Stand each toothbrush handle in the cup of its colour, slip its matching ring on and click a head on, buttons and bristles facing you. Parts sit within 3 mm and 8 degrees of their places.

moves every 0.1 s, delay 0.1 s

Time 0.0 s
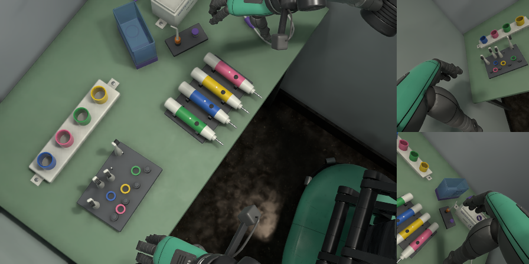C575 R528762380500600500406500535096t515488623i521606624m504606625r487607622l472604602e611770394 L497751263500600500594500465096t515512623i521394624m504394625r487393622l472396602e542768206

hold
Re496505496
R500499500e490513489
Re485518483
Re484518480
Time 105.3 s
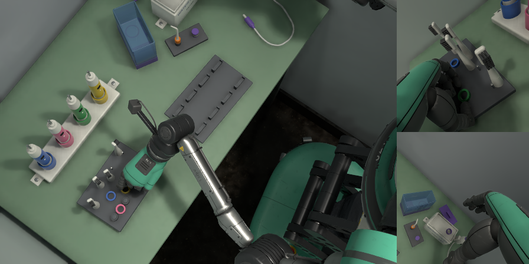C575 R511740408500600500410500543096t515488623i521606624m504606625r487607622l472604602e590754403 L469826314489599506565503576017t517476606i517431608m506457574r490460566l479461560e539784260

hold
hold
Lt500498500i500502500
Lt501495500i501505500
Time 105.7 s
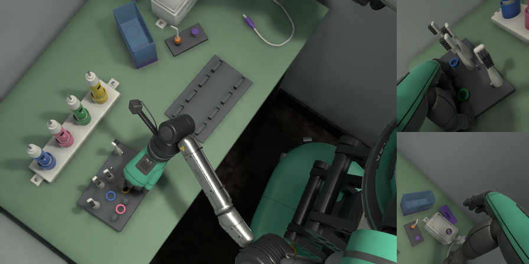C575 R511740408500600500410500543096t515488623i521606624m504606625r487607622l472604602e590754403 L469827314488599506565503576017t517476606i517431607m506457574r490460566l479461560e540784260

hold
Li500504500
Lt500498500i500504501
Lt500503500i500500501
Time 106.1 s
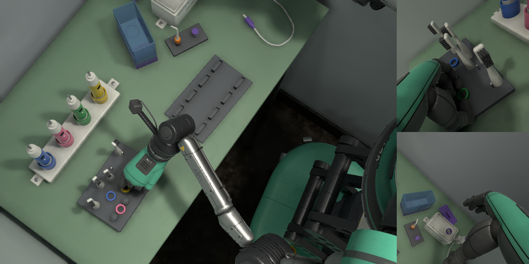C575 R511740408500600500410500543096t515488623i521606624m504606625r487607622l472604602e590754403 L469827314488599506566503575010t518471606i518436607m506457574r490460566l479461560e540785260

Lt500501499i500501499m500500498r500500498l500500498
Li500500499m500500497r500500497
L500500499t500497500i500502500m500500497l501500497
L500494500m500500497r500500497
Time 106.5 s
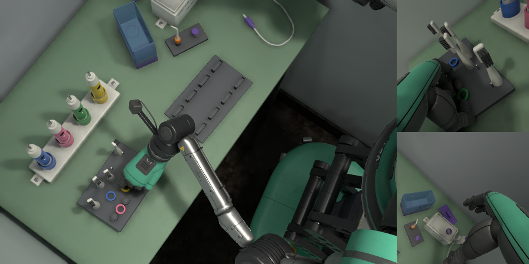C575 R511740408500600500410500543096t515488623i521606624m504606625r487607622l472604602e590754403 L469827314489599506566503575011t517473606i518437607m506457572r491460564l479461558e540785260

L501486500t500498500i500502500m500500497l500499498e495497496
L505476498500503500500t500498499i500503499r499499498e495497490
L509470496500506500500l500499499
L507468500500511500500
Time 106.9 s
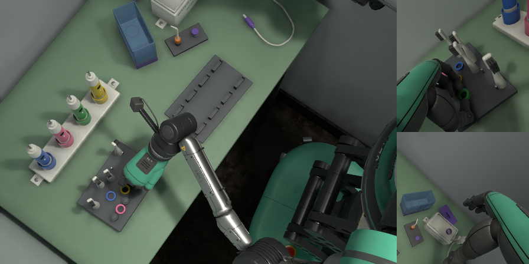C575 R510740408500600500410500543096t515488623i521606624m504606625r487607622l472604602e590754403 L470819313489599506568503573009t517471606i518437608m506457569r490460561l479460556e538784258

L501469504500516500500
L494470509500518500500
L489473513500518500500
L487475514500518500500
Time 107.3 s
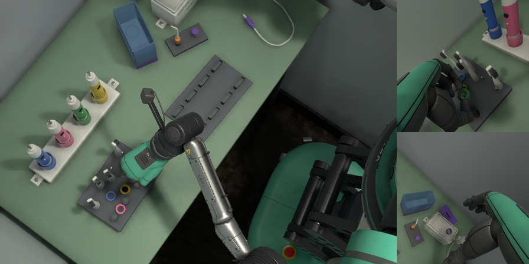C575 R511740408500600500410500543096t515488623i521606624m504606625r487607622l472604602e590754403 L470806316490599509583503556009t517471606i518437608m506457568r490459561l479460555e536782253

L486477514500518500500
L485477515501518500500
L484477515501518500500
L484478515500518500500e487484501
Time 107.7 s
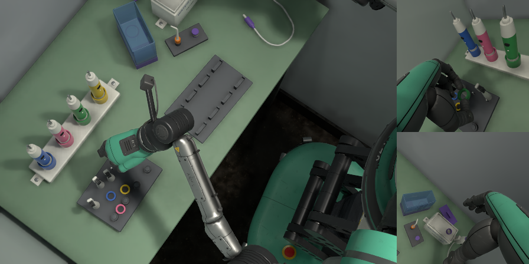C575 R511740408500600500410500543096t515488623i521606624m504606625r487607622l472604602e590754403 L463795323494599511596503528009t517471606i518437608m506457568r490459561l479460555e530776254

L484479516500518500500
L483480516500518500500
L482480516501518500500
L481481516501518500500
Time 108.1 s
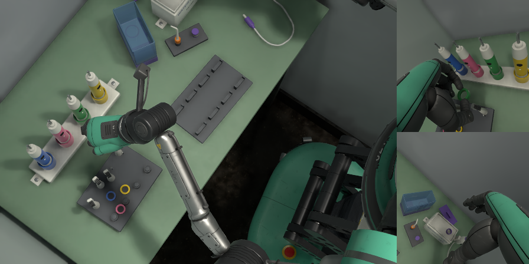C575 R511740408500600500410500543096t515488623i521606624m504606625r487607622l472604602e590754403 L456787329497599512600502504009t517471606i518437608m506457568r490459561l479460555e525770256

L481483517501518501500
L480484518501518501500
L479485518500518500500
L478487518500517500500
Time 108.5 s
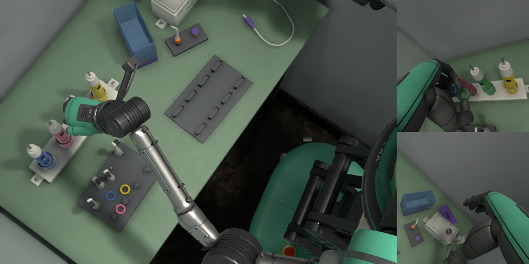C575 R511740408500600500410500543096t515488623i521606624m504606625r487607622l472604602e590754403 L448780337500599513597503477009t517471606i518437608m506457568r490459561l479460555e521762261

L477489519501517500500
L477493519501513501500
L479497517501508501500
L488504511500504500500
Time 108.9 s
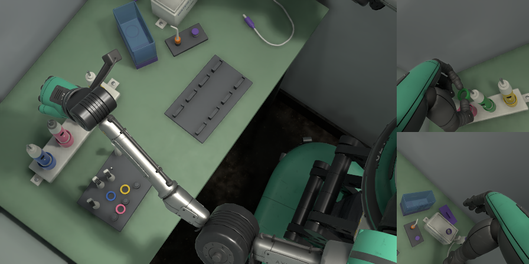C575 R511740408500600500410500543096t515488623i521606624m504606625r487607622l472604602e590754403 L438776345503599513590503457009t517471606i518437608m506457568r490459561l479460555e519750270

L496509504
L499508501
hold
hold
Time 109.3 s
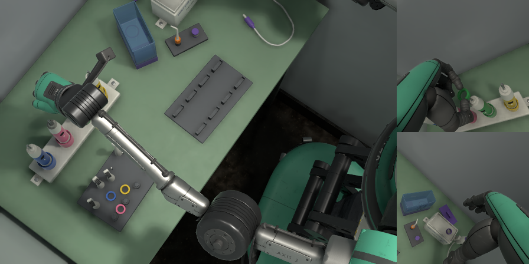C575 R511740408500600500410500543096t515488623i521606624m504606625r487607622l472604602e590754403 L435778347504599513589503455009t517471606i518437608m506457568r490459561l479460555e519746276

hold
L500502499501500501500
L500504499502500501500
L500506499502500500500
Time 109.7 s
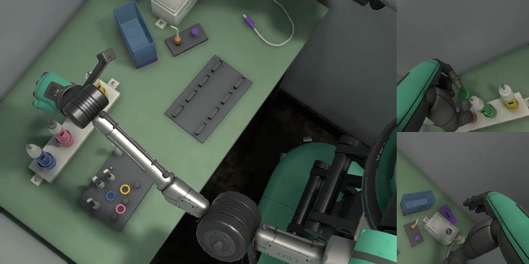C575 R511740408500600500410500543096t515488623i521606624m504606625r487607622l472604602e590754403 L435779347503599514589504455009t517471606i518437608m506457568r490459561l479460555e519746275

L500505500502500500500
L501509500
L501512501
L500514500
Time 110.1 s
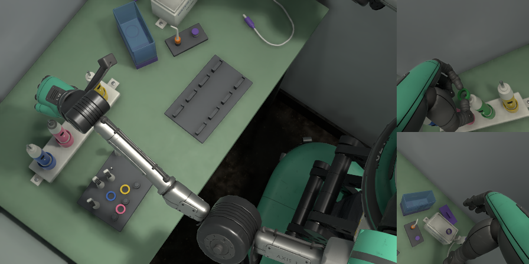C575 R511740408500600500410500543096t515488623i521606624m504606625r487607622l472604602e590754403 L435783347503599516589505455009t517471606i518437608m506457568r490459561l479460555e520749274

L500513500
L500511500
L500508500
L501506500
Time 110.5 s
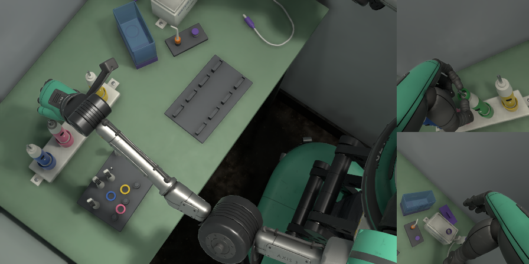C575 R511740408500600500410500543096t515488623i521606624m504606625r487607622l472604602e590754403 L435788347503599516589505455009t517471606i518437608m506457568r490459561l479460555e520751274

L501504500
L500502500
hold
hold
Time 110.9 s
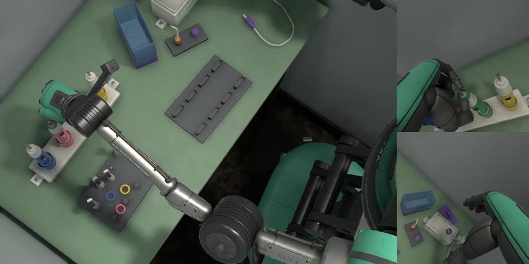C575 R511740408500600500410500543096t515488623i521606624m504606625r487607622l472604602e590754403 L435789347502599516589505455009t517471606i518437607m506457568r490459561l479460555e521752274

hold
L500500500t499499500
Lt500499500i500501500
Lt500501500i500499500
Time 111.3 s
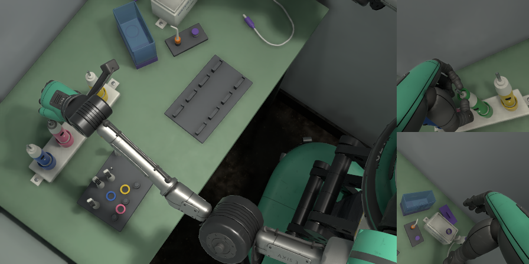C575 R511740408500600500410500543096t515488623i521606624m504606625r487607622l472604602e590754403 L435789347503599516589505455009t517471607i518438607m506457568r490459561l479460555e521752274

L500499500t500502500
L500492500t500503500i500498500
L501484499t500503500i500497500
L506479493t499504500i499495500m500500501r500500501
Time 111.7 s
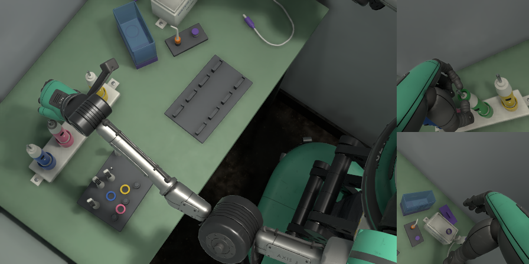C575 R511740408500600500410500543096t515488623i521606624m504606625r487607622l472604602e590754403 L435787347503599516589505455012t517473607i518436608m506457568r490459561l479460555e520751274

L512479485i499495500m500500503r500500502l500500502
L521490473499498500500t500501500m500500504e499524463
L530503464498497500500m500500504r500500502e504532453
L533514460497498500500r500500502l500500502
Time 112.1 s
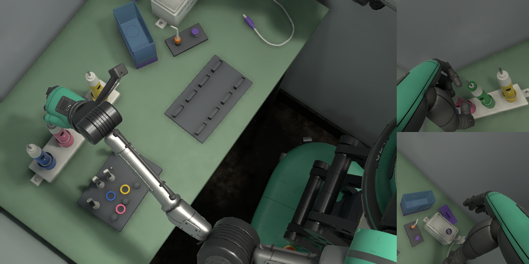C575 R511740408500600500410500543096t515488623i521606624m504606625r487607622l472604602e590754403 L444782337501599514590505457017t517476606i517430608m506457572r490459563l478460557e520761259

L530519458498498500500m500500502r500500502
L527523457498497500500r500500502
L525525457497497500500l501501501
L522526457497497500500
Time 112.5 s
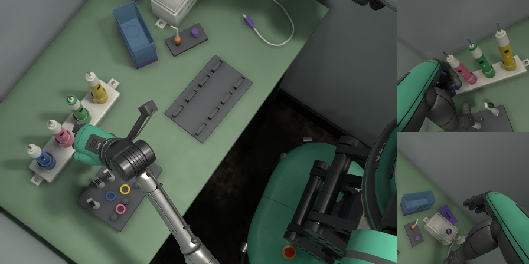C575 R511740408500600500410500543096t515488623i521606624m504606625r487607622l472604602e590754403 L455789321499599512592505460017t517476606i517430608m506457574r490459565l478460559e525770244

L520528457497497500500
L518529457497497500500
L514531458497497500500
L505532463498497500500
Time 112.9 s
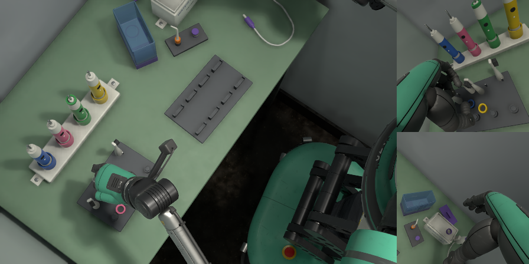C575 R511740408500600500410500543096t515488623i521606624m504606625r487607622l472604602e590754403 L463802302498600507593505464017t517476606i517430608m506457574r490459566l479461559e534775225

L497531470498498500500
L491530482e505499492
L489527492499499500500
L493521497
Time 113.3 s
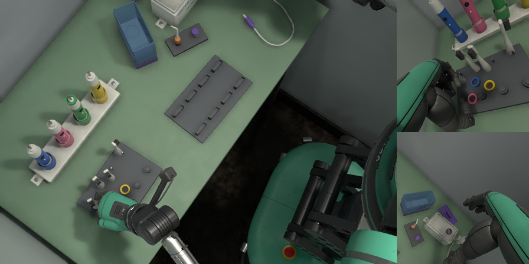C575 R511740408500600500410500543096t515488623i521606624m504606625r487607622l472604602e590754403 L461816291498600505594504467017t517476606i517430608m506457574r490459566l479461559e541776217

L498516499
L500508500
hold
hold
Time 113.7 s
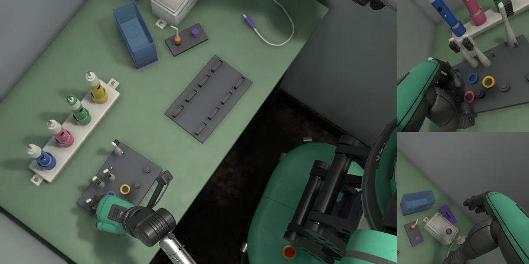C575 R511740408500600500410500543096t515488623i521606624m504606625r487607622l472604602e590754403 L460820291497600505594504467017t517476606i517430608m506457574r490459566l479461559e541777217

L500503501499500499500
L499507501
L499510500
L500511500
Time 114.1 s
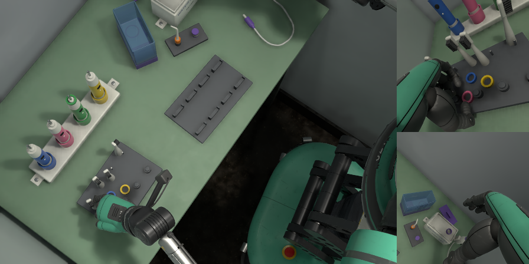C575 R511740408500600500410500543096t515488623i521606624m504606625r487607622l472604602e590754403 L460823291498600504594503467017t517476606i517430608m506457574r490459566l479461559e541778218

L501510500
L501508500
L500504500
L500501500
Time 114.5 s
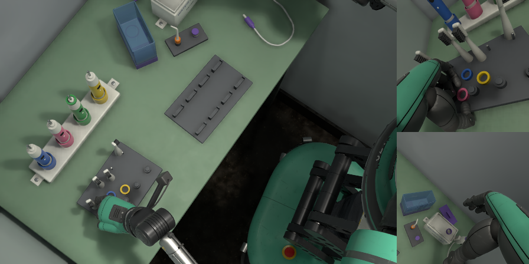C575 R511740408500600500410500543096t515488623i521606624m504606625r487607622l472604602e590754403 L460826291498600504594503467017t517476606i517430608m506457574r490459566l479461559e542779219

hold
hold
hold
Lt501495500i501505500
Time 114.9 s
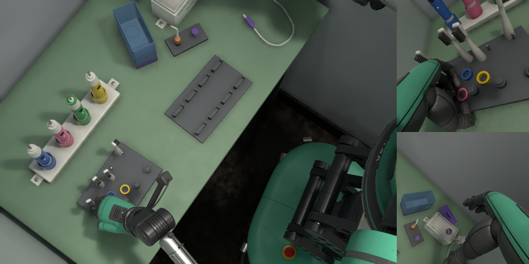C575 R511740408500600500410500543096t515488623i521606624m504606625r487607622l472604602e590754403 L460826291498600504594503467017t517476606i517430608m506457574r490459566l479461559e542779219

hold
Li501505500
Lt500497500i500505500
Li500505500
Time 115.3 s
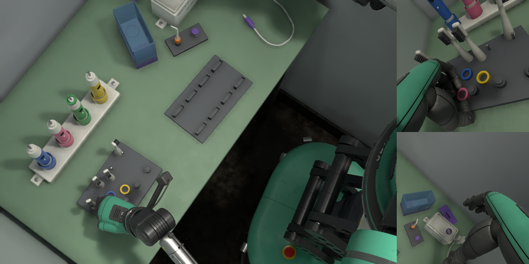C575 R511740408500600500410500543096t515488623i521606624m504606625r487607622l472604602e590754403 L460826291498600504594503467011t518472606i518436608m506457574r490459566l479461559e542779219

Lt500499500i500502500
Lt500500499i500501499m500500499r500500499l500500499
Lm500500497r500500497l500500498
L500497500t500498499i500503499l500500497
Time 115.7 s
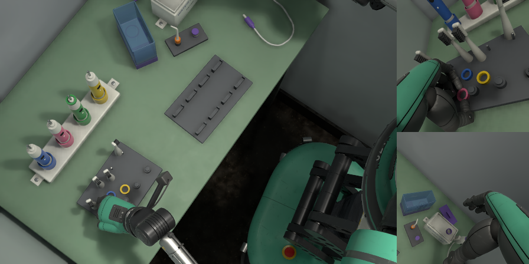C575 R511740408500600500410500543096t515488623i521606624m504606625r487607622l472604602e590754403 L460826291498600504594503467010t517472606i518437608m506457574r490459565l479461559e542779219

L500490500m500500497r500500497
L502480500t500498500m500500497r500499498l500499498
L508473499r500499498
L507466504500501500500
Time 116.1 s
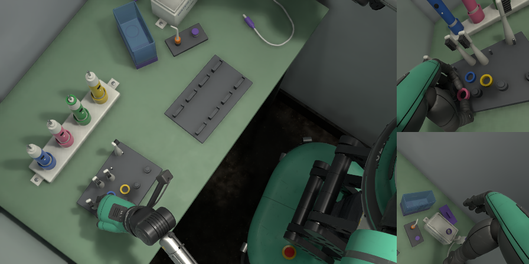C575 R510740408500600500410500543096t515488623i521606624m504606625r487607622l472604602e590754403 L461819291498600504594503467009t517471606i518437608m507457569r490459562l478460556e541777217

L501460512500502500500
L491458521500502500500
L483461527500503499500
L478463530500503499500
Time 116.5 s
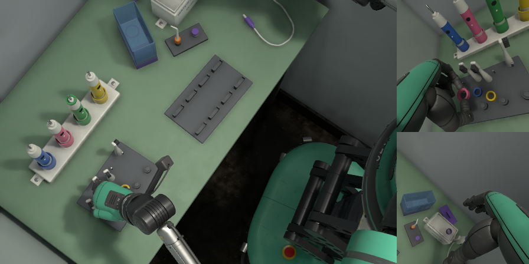C575 R511740408500600500410500543096t515488623i521606624m504606625r487607622l472604602e590754403 L458802299499600504593503464009t517471606i518437608m507457569r490459561l478460556e534774224

L476464531500503500500
L474466531500503500500
L473467531500503500500
L471470532500503501500
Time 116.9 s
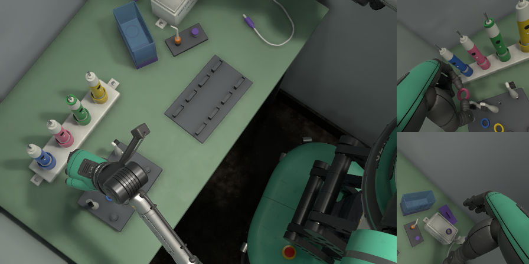C575 R511740408500600500410500543096t515488623i521606624m504606625r487607622l472604602e590754403 L447787312500600504592502460009t517471606i518437608m507457569r490459561l478460556e524767241

L469473533500503501500
L468477532500503501500
L469481529501503501500
L471487526501502501500
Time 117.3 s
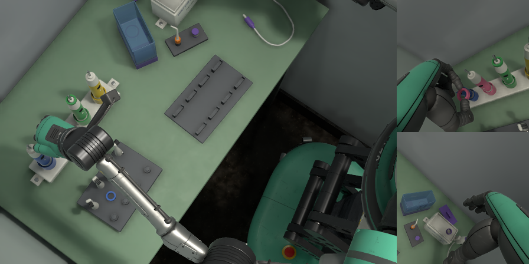C575 R511740408500600500410500543096t515488623i521606624m504606625r487607622l472604602e590754403 L435778324500600504590502456009t517471606i518437608m507457569r490459561l478460556e518757256

L475494522
L483501515
L492508507
L497510501
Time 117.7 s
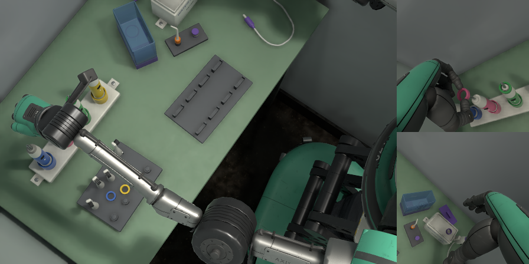C575 R511740408500600500410500543096t515488623i521606624m504606625r487607622l472604602e590754403 L426777333500600505589502455009t517471606i518437608m507457569r490459561l478460556e517741273

hold
hold
hold
hold
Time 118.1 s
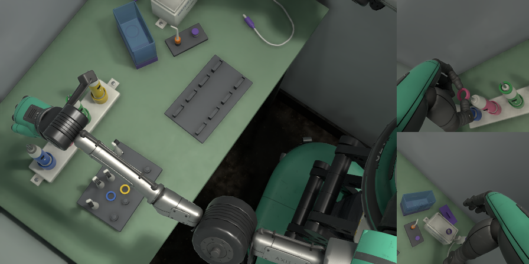C575 R511740408500600500410500543096t515488623i521606624m504606625r487607622l472604602e590754403 L426778333499600505589503455009t517471606i518437608m507457569r490459561l478460556e517742273

L499502500499500499500
L499504500499500497500
L499505501499500496500
L499506500499500496500
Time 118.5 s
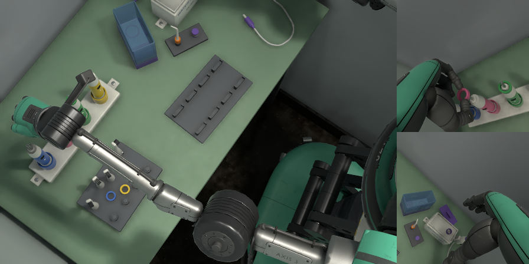C575 R511740408500600500410500543096t515488623i521606624m504606625r487607622l472604602e590754403 L425780333503600504589499455009t517471606i518437608m507457569r490459561l478460556e518736277

L501508500
L501512500
L500515498
L500513499
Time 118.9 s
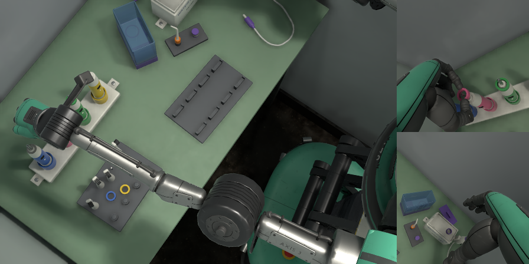C575 R511740408500600500410500543096t515488623i521606624m504606625r487607622l472604602e590754403 L426785333505600503589497455009t517471606i518437608m507457569r490459561l478460556e519733281

L500510499
L501508500
L501506500
L500504500
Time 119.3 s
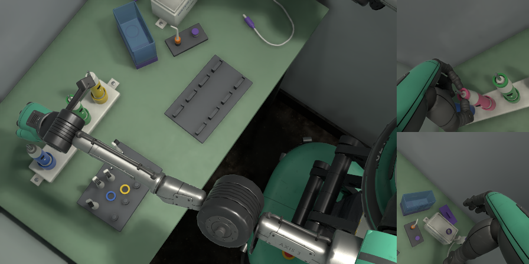C575 R511740408500600500410500543096t515488623i521606624m504606625r487607622l472604602e590754403 L426789332505600503589497455009t517471606i518437608m507457569r490459561l478460556e519734281

L500502500
hold
hold
hold
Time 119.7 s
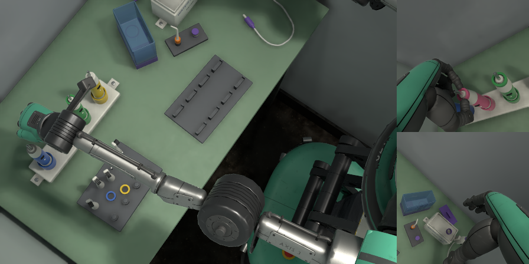C575 R511740408500600500410500543096t515488623i521606624m504606625r487607622l472604602e590754403 L426789333505600504589497455009t517471606i518437608m507457569r490459561l478460556e519734281

hold
L500499500i500501500e501496503
Lt500501500i500499500e500499500
L500498500t500502500e499505496
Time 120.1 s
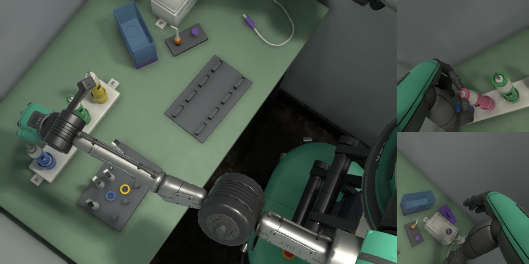C575 R511740408500600500410500543096t515488623i521606624m504606625r487607622l472604602e590754403 L426789333505600504589497455009t517471606i518437608m507457569r490459561l478460556e520734281

L500492500t500503501i500498500e499500498
L500487499t500503500i500497500e498500495
L503482498500499500500t499504500i499494500m500500501r500500501l500500501e493515480
L507483494499498500500t499502500m500500503r500500502l500500502
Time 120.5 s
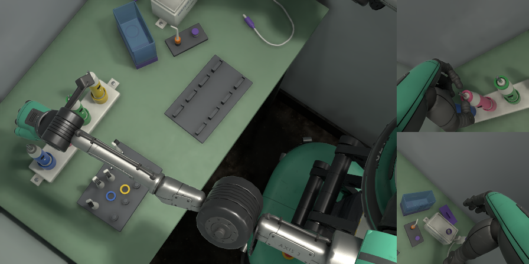C575 R511740408500600500410500543096t515488623i521606624m504606625r487607622l472604602e590754403 L426785332505600503590497456014t517474607i518434608m506457569r490459561l478460556e519734280

L511486492500496500500m500500504l501501503
L516492487500490500500m500500504r500500502
L523500483500485500500r500500502l501501502
L525504482500483501500
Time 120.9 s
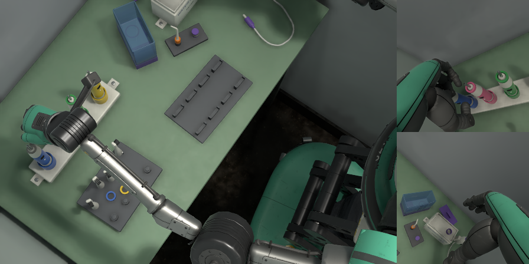C575 R510740408500600500410500543096t515488623i521606624m504606625r487607622l472604602e590754403 L432781328504600503594497466017t516476607i517430608m506457573r490459564l479461558e516746266

L523506483500482501500r500500502
L521509485500482500500r500501501
L519510486499482500500r500501501
L518511486499482500500
